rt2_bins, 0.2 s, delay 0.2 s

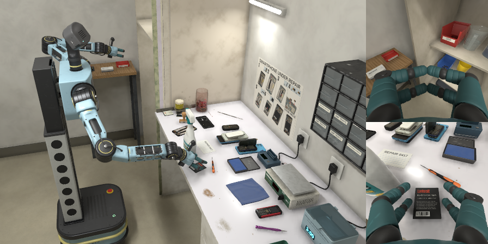R 593 -421 39, 72 27 -64, 35 -94 0, 63, tips 19 -39 131, 19 39 131, -19 39 131, -19 -39 131. L 356 601 320, 70 59 -41, 64 -77 0, 0, tips 19 6 108, 19 -7 108, -19 -6 108, -19 7 108. Base. Camera 105 -1734 1087, 25 83 -50, 96 -29 0

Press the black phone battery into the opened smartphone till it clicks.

0 128 127 126 128 128 128 111 128 128 128 128 128 128 128 128 128 128 128 128 128 128 128 128 128 128 255 128 128 128 128 128 128 128 128 128 128 128 128 128 128 128
